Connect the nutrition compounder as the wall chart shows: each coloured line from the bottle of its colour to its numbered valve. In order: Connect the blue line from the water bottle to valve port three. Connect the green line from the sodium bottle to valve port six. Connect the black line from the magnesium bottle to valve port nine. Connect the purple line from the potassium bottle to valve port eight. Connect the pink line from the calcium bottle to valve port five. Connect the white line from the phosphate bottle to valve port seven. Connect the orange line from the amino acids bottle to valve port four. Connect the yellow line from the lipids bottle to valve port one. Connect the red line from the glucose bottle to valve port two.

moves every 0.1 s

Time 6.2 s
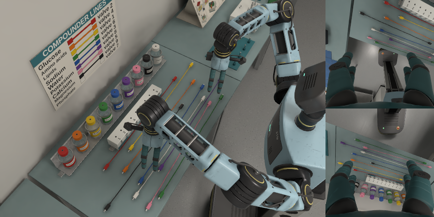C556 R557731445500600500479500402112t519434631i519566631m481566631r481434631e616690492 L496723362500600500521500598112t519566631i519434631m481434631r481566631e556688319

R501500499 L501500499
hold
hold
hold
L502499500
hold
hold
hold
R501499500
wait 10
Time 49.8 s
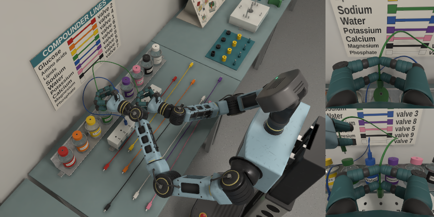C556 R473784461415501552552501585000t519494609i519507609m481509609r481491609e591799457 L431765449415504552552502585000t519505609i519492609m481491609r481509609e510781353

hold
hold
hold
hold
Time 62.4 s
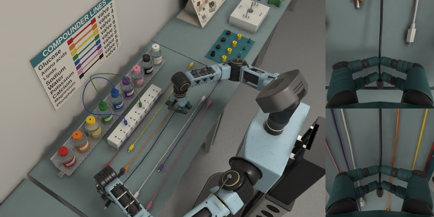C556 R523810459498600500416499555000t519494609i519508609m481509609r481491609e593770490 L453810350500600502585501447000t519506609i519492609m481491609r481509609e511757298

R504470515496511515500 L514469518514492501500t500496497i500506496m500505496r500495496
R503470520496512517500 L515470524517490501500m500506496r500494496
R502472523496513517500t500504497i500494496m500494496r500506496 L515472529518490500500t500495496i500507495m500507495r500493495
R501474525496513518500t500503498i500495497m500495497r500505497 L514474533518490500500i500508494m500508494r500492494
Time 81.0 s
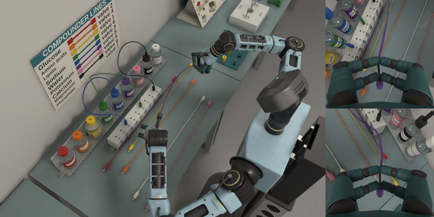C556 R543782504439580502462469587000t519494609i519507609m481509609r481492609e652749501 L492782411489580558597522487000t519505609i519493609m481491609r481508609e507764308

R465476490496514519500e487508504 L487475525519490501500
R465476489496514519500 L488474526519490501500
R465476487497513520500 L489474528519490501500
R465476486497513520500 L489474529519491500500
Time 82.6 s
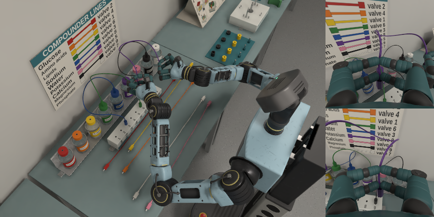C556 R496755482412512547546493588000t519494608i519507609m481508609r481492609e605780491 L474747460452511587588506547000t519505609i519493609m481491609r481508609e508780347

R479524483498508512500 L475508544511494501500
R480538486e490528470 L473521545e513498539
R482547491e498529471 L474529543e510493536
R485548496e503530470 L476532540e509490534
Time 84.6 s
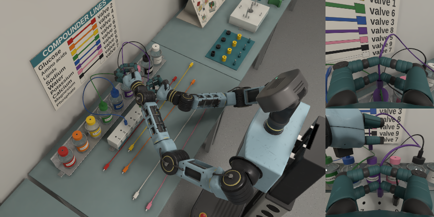C556 R483785479415504553553499585000t519494608i519507609m481508609r481492609e602800469 L456765489448503585585502552000t519506609i519493609m481491609r481509609e517776373

hold
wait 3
L501491497
L500486496499499500500
L496490494
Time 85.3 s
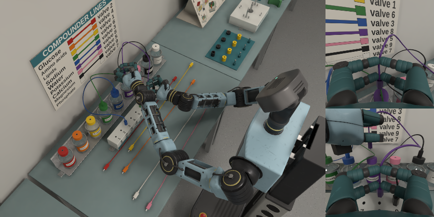C556 R483785479415504553553499585000t519494608i519507609m481508609r481492609e602800469 L456763488448503585585502552000t519506609i519493609m481491609r481509609e516775373

L494500493499500501500
L494512494
L497518497
L501518500
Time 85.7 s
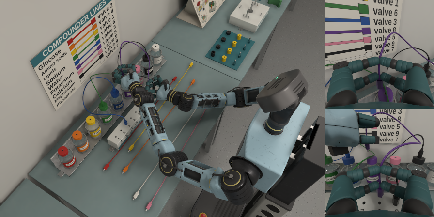C556 R483785479415504553553499585000t519494608i519507609m481508609r481492609e602800469 L454764487447504585585503553000t519506609i519493609m481491609r481509609e515776371

L504514501
L508508503
L511503505
L516500509
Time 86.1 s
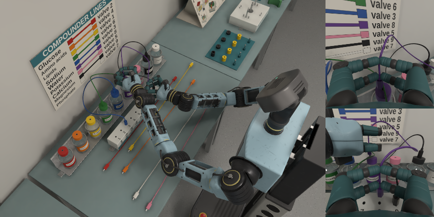C556 R483785479415504553553499585000t519494608i519507609m481508609r481492609e602800469 L455769488447504585585503552000t519506609i519493609m481491609r481509609e518778373

L519499512
L516499510
L510498505
L501495499
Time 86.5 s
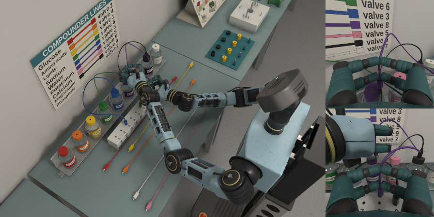C556 R483785479415504553553500585000t519494608i519507609m481508609r481492609e602800469 L461769492447504585585503552000t519506609i519493609m481491609r481509609e521779376

L494491494
L489487490e486490493
L489487490e486489492
L492489492
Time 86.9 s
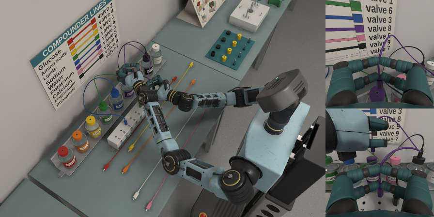C556 R483785479415504553553499585000t519494608i519507609m481508609r481492609e602800469 L458766489447504585585503553000t519506609i519493609m481491609r481509609e518777374

hold
L499497498
hold
hold
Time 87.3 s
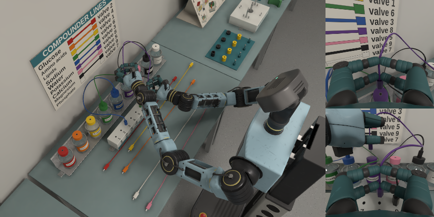C556 R483785479415504553553499585000t519494608i519507609m481508609r481492609e602800469 L456764489447504585585503553000t519506609i519493609m481491609r481509609e517776373

hold
hold
hold
hold
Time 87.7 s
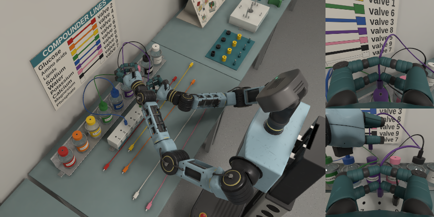C556 R483785479415504553553499585000t519494608i519507609m481508609r481492609e602800469 L456764489447504585585503553000t519506609i519493609m481491609r481509609e517776373

R502503499499501501500e500504494 L502504499
R503508498498501501500e502507490 L503509499500500499500
R502510498e503508487 L502512499
R502510498e503507488 L502510499
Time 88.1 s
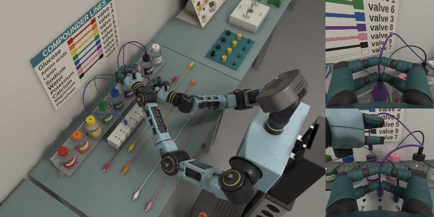C556 R484787479415504553553501585000t519494608i519507609m481508609r481492609e603801466 L457767489447504585585502553000t519506609i519493609m481491609r481509609e517777373

R501509499e502506488 L501509499
R501509499e502506489 L501509499
R500508499e501505489 L501508499
R501508499e501505490 L501508499
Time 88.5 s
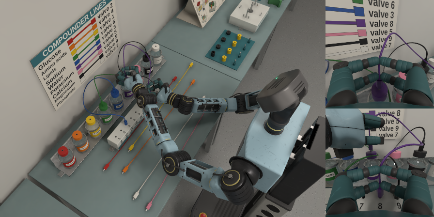C556 R484790479415504553553501585000t519494608i519507609m481508609r481492609e604804462 L457770489447504585585502552000t519506609i519493609m481491609r481509609e518778373

R500509500e501503492 L500509499r500495497
R500511501 L499511500t500496497i500506495m500506496r500494496
R499512501 L498513501t500495497i500507495m500507495r500493495
R498513501e501504492 L498514501t500495496i500508494m500508494
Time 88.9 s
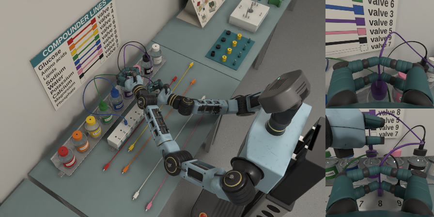C556 R484792478415504553553502585000t519494608i519507609m481508609r481492609e605804460 L458771489448503585585502552000t519505609i519493609m481491609r481508609e519779374

R498512502e501504493 Lt500494496i500509493m500509494r500492494
Lt500494495i500510492m500510493r500491493
hold
hold
R499504501 L498505500i500510493
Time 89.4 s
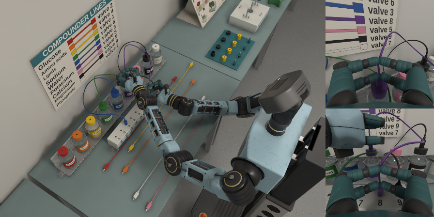C556 R484793479415504553553501585000t519494608i519507609m481508609r481492609e605805459 L457773489448504585585502552000t519505609i519493609m481491609r481508608e519779374

R500500501 L498501500
R500498500 L499499500
R501497500 L499497499
R501497500 L501497499
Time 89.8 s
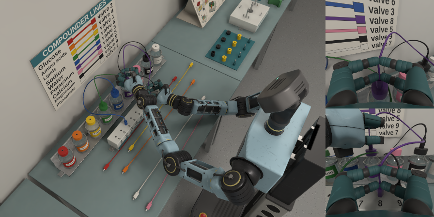C556 R484792479415505553553501585000t519494608i519507609m481508609r481492609e605805459 L457772489447505585585502553000t519505609i519493609m481491609r481508608e519779374

hold
Lt500495497i500508494m500508495r500493495
Lt500497498i500506496m500505497r500496497
Li500505496m500504497
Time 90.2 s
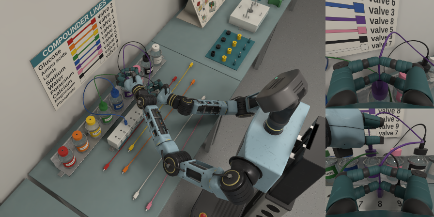C556 R484792479416505553553501585000t519494608i519507609m481508609r481492609e605805459 L457772489447504585585502553000t519505609i519493609m481491609r481509609e519779373

Rm500492494 Lm500505497
Rt500502498i500495496m500495496r500506496 Lt500500498i500503497m500502497r500498498
R502498498t500496500i500502499m500501499r500499499 L502498498t500505500i500497499m500498499r500502500
R503498498t500491500i500507500m500506500r500494500 L503498496t500509500i500493500m500495500r500506500
R506498496t500491501i500508501m500506501r500494501 L504498494i500492501m500494501r500506501
